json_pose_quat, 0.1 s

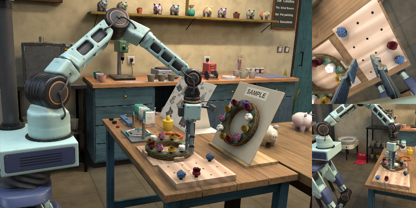R 563 -3 110, 1 0 -100, -37 -93 -1, 41. Base. Camera -99 -1051 551, 43 88 -21, 90 -43 3
{"arm": {"position": [0.563, -0.003, 0.110], "rotation": [0.002, -0.982, 0.188, -0.003], "gripper": 0.041}, "base": [0.000, 0.000, 0.000]}

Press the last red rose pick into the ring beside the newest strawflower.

{"arm": {"position": [0.549, -0.055, 0.108], "rotation": [-0.001, -0.976, 0.218, 0.000]}}
